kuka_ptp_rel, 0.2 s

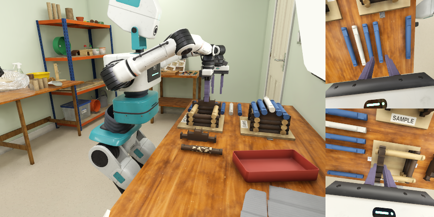R joints 117 -12 -106 72 -57 80 -102, 401 128 113, 0 0 -100, -3 -100 0, 23. L joints 118 64 -110 101 103 -93 -57, 445 353 106, 0 0 -100, -100 4 0, 40. Torso joints 214. Base. Camera 489 -1011 404, -28 92 -29, 96 28 -2

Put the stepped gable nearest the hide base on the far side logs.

R: PTP_REL {A1 0.04, A2 0.02, A3 0.01, A4 0.09, A5 -0.04, A6 -0.04, A7 0.04}
R: GRIP(40.3)
